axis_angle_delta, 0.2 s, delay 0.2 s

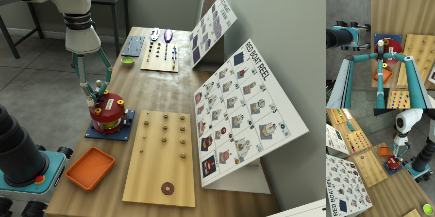R 438 -7 142, 0 1 -100, 90 -44 0, 20, tips 0 -17 199, 14 9 199, -14 7 199. Base. Camera 662 -470 530, -2 73 -68, 99 8 6

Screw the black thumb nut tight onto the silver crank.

position: 0.0 0.0 0.4; rotation: 0.00 0.00 1.00 63.0; gripper: 2.3; thumb: 0.0 -0.1 -0.1; index: 0.2 0.0 -0.1; middle: -0.3 0.2 0.0
base: 0.0 0.0 0.0
